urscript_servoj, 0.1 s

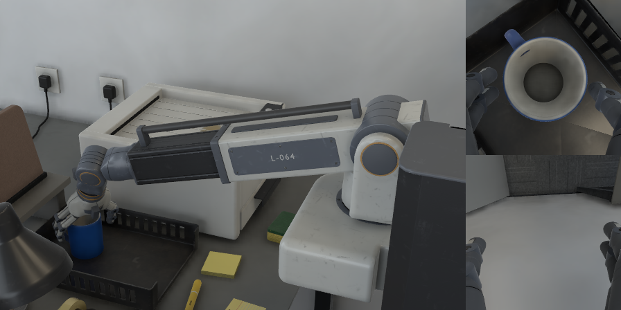R joints -16 111 251 0 -111 -74, 651 8 446, 0 0 -100, 0 100 0, 126, tips 0 -75 146, 12 74 147, -12 74 147. L joints 94 75 162 24 -55 36, 87 826 83, 31 39 -87, 78 -63 -1, 102, tips 0 60 146, 12 -59 147, -12 -59 147. Torso joints 687. Camera -1013 28 962, 82 33 -47, 37 -93 0
servoj([-0.2861, 1.9435, 0.251, -0.0001, -1.9426, -1.2840]) # right
rq_move(0) # right
set_thumb([0.000, -0.075, 0.146]) # right
set_index([0.012, 0.074, 0.147]) # right
set_middle([-0.012, 0.074, 0.147]) # right
servoj([1.6402, 1.3095, 0.162, 0.4231, -0.9544, 0.6331]) # left
rq_move(49) # left
set_thumb([0.000, 0.060, 0.146]) # left
set_index([0.012, -0.059, 0.147]) # left
set_middle([-0.012, -0.059, 0.147]) # left
set_torso([0.687])

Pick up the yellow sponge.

servoj([1.6522, 1.3677, 0.139, 0.4142, -1.0173, 0.6396]) # left
rq_move(48) # left
set_thumb([0.000, 0.060, 0.145]) # left
